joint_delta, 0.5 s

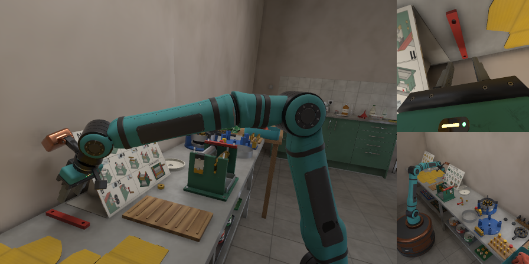R joints -23 16 90 -18 48 36, 866 292 95, 51 -4 -86, 5 100 -1, 44. Base. Camera 333 782 455, 28 -94 -21, -95 -30 8

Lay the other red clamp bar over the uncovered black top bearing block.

R502505523496463506500 B500500500
